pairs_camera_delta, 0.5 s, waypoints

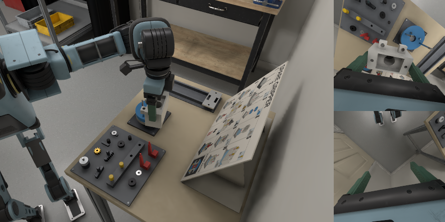R -494 142 351, -3 68 74, 87 -35 35, 110. L -29 -20 718, -3 68 74, 22 -71 67, 100. Base. Camera 1554, 3 -68 -74

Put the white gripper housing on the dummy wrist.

R: position x=+0 y=+0 z=+0 | L: position x=-18 y=-66 z=+24 rotation rx=-0.5 ry=+9.0 rz=+9.6 grip=-11 | base forward=+0 left=+0 turn_left=+0.0
